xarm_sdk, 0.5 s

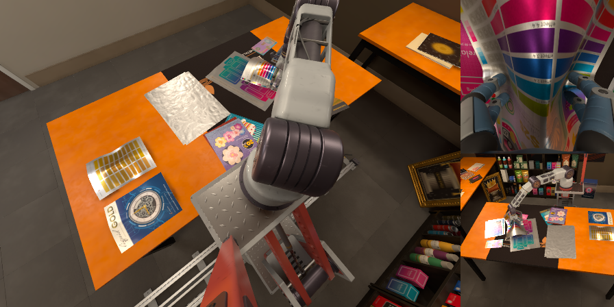R 678 -575 20, 1 0 -100, 38 -92 0, 100, tips 18 -58 147, 18 58 146, -18 56 147, -18 -59 146. Base. Camera 190 156 725, 32 -23 -92, -59 -81 0
arm.set_servo_cartesian([677.8, -574.7, 20.1, 179.7, -0.2, 22.4])
arm.set_gripper_position(675)
arm.move_thumb(18.4, -58.2, 146.8)
arm.move_index(18.4, 58.0, 146.2)
arm.move_middle(-18.4, 56.4, 146.5)
arm.move_ring(-18.4, -59.0, 145.9)
base.move(0.0, 0.0, 0.0)

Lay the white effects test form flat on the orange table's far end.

arm.set_servo_cartesian([677.5, -574.5, 25.4, 179.7, -0.2, 22.4])
arm.set_gripper_position(533)
arm.move_thumb(18.4, -53.1, 146.6)
arm.move_index(18.4, 52.0, 146.2)
arm.move_middle(-18.4, 51.4, 146.5)
arm.move_ring(-18.4, -52.3, 146.9)
base.move(0.0, 0.1, 0.0)
